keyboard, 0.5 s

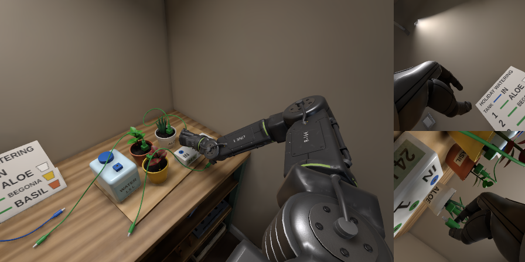R -44 481 609, -9 19 98, -99 6 -10, 3, tips 14 29 104, 14 50 106, 5 38 53, -8 36 47, -18 35 43. L -492 371 94, -58 53 62, 23 83 -50, 14, tips 13 -21 105, 13 -58 105, 6 -37 62, -8 -33 55, -18 -34 49. Base. Head -46 37. Camera 623, 0 61 79, 100 0 0

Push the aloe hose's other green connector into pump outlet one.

R> a1 x3 thumb 0 -2 0 index 0 2 1
